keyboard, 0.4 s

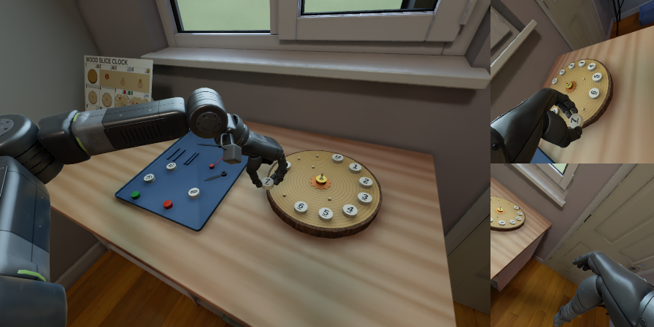R 432 106 -87, 0 100 1, 47 -1 88, 96, tips 15 -12 123, 21 106 124, 4 106 125, -13 107 122, -28 104 102. L 16 377 376, -1 100 0, -96 -1 -29, 24, tips 16 -27 124, 23 -66 125, 6 -66 126, -11 -43 56, -22 -42 51. Base. Head 29 30. Camera 467, -6 65 76, 100 10 0

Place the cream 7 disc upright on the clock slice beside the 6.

R> d1 L> d33 f23 e17 x15
